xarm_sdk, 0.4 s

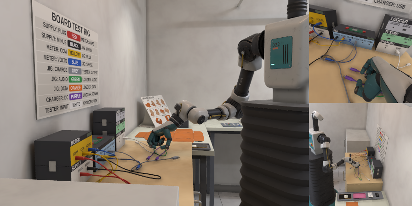R 381 -351 905, 30 32 -90, 73 -68 0, 7, tips 17 31 107, 18 63 108, 6 43 74, -10 41 66, -22 39 59. Base. Camera 892 623 1198, -45 -89 -8, -89 45 -1
arm.set_servo_cartesian([380.6, -351.1, 904.6, 180.0, -26.0, 47.3])
arm.set_gripper_position(64)
arm.move_thumb(17.5, 30.9, 106.6)
arm.move_index(17.7, 63.3, 107.8)
arm.move_middle(6.3, 43.1, 74.2)
arm.move_ring(-9.9, 40.7, 65.6)
arm.move_little(-21.7, 39.5, 59.1)
base.move(0.0, 0.0, 0.0)

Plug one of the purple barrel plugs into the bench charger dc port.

arm.set_servo_cartesian([391.8, -334.2, 885.7, 179.7, -29.3, 47.1])
arm.set_gripper_position(89)
arm.move_thumb(17.4, 28.9, 106.6)
arm.move_index(17.7, 65.3, 107.8)
arm.move_middle(6.3, 43.3, 74.4)
arm.move_ring(-10.0, 40.8, 65.8)
arm.move_little(-21.5, 39.5, 59.1)
base.move(-0.2, 0.0, 0.0)
